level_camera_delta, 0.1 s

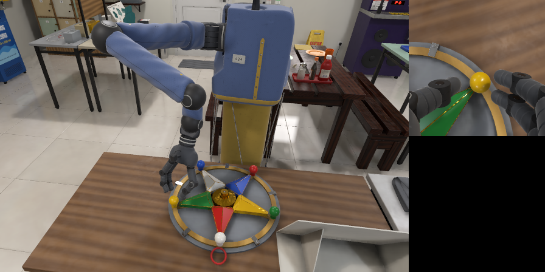R -97 730 693, -22 89 -39, -85 2 53, 42, tips 0 -33 176, 15 32 178, -15 31 178. Base. Camera 830, 1 57 82, 100 -1 0

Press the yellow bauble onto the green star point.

R529450517499494493544t500475500i500524500m500526500 B500500500
